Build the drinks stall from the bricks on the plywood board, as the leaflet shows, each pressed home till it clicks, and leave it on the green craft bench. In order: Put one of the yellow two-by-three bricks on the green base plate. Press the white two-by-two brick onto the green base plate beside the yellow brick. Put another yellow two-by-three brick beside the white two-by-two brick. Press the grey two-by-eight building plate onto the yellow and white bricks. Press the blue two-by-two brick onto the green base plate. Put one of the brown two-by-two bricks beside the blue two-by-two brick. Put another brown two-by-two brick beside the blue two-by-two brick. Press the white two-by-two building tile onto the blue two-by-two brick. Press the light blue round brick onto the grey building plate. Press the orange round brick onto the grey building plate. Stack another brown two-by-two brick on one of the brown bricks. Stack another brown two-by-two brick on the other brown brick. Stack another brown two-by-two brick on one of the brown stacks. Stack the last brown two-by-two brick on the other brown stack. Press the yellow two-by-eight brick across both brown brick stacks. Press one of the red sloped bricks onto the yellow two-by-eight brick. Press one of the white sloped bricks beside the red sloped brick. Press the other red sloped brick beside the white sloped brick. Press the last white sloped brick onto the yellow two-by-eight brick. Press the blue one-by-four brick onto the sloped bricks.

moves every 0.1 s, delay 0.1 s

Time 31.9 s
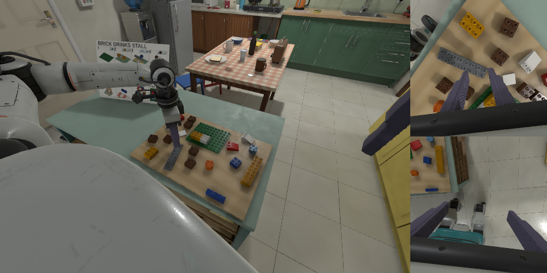C546 R564538273500600500575500434128e597484206 L469614357500600500460500591043e403538327 E541545

L453505484499461500500
Re500500499 L461506487499467501500e475498469
L472506491500476501500
L484504495500486500500
L493503497
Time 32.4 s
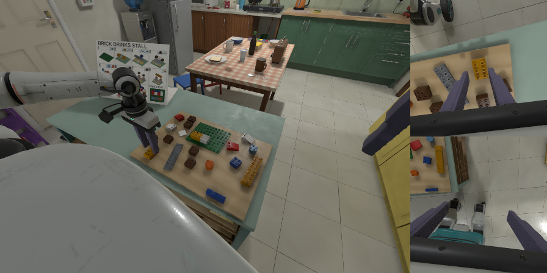C546 R564538273500600500575500434128e597484206 L448617350500600501415500553043e387536309 E541545

hold
L500501501500500501500
hold
hold
hold
L501504500
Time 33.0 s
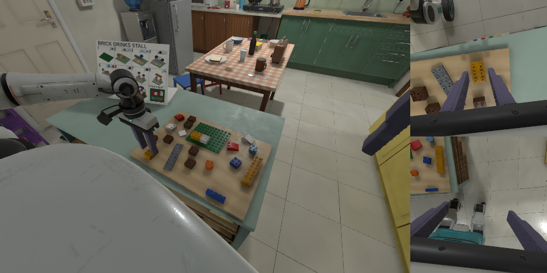C546 R564538273500600500575500434128e597484206 L447617349500600500414500550043e386535308 E541545

L501508500
L500510500
L500510500
L500509500
L500506500
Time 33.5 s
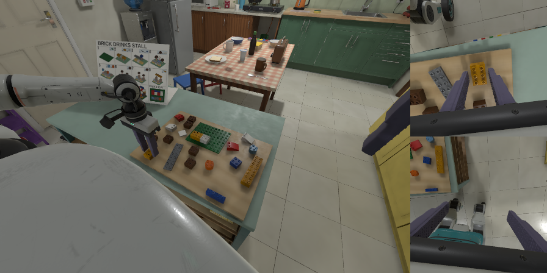C546 R564538273500600500575500434128e597484206 L447621349500600500414500551043e387535309 E541545

L500503500
hold
hold
L500500500500500500477
hold
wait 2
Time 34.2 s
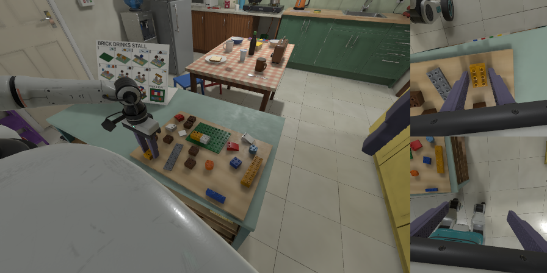C546 R564538273500600500575500434128e597484206 L447623349500600500414500550043e387535310 E541545

hold
hold
L500499500
L501495500500501500500
L504489501500503500500
L515482503500511500500
